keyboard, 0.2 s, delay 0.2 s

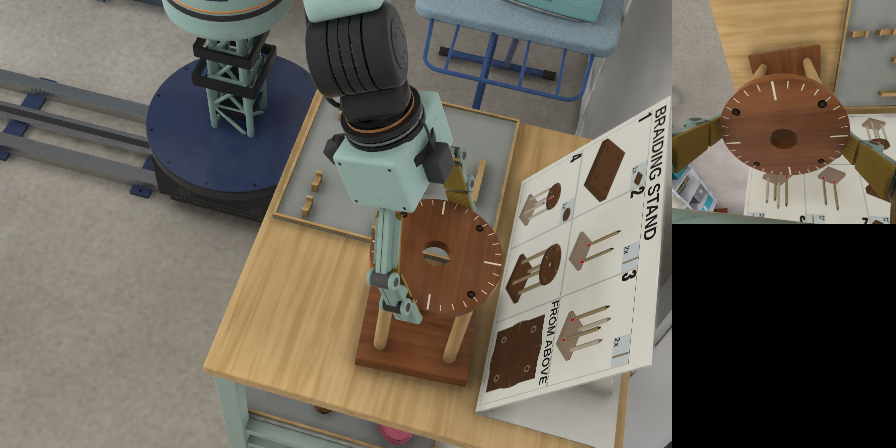R 161 899 544, 35 92 -17, 45 -1 89, 168. Camera 1092, 3 83 55, 100 -3 0

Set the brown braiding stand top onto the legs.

> a1 r4 w1 z8
